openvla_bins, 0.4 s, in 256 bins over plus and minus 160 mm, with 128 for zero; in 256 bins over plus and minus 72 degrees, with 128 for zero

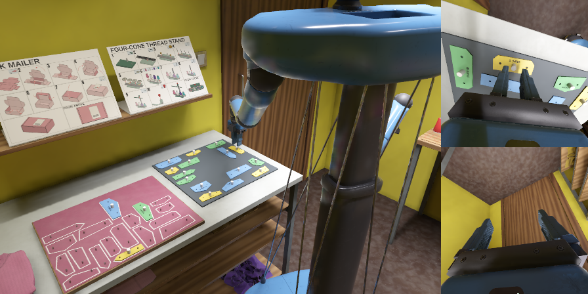R 740 -84 1583, -15 48 86, -95 16 -26, 94. L 87 -24 1743, 2 89 46, 69 32 -65, 26. Base. Camera 846, -2 -89 -46

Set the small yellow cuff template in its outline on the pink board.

128 128 128 128 128 128 255 129 128 130 128 128 128 70 128 128 128
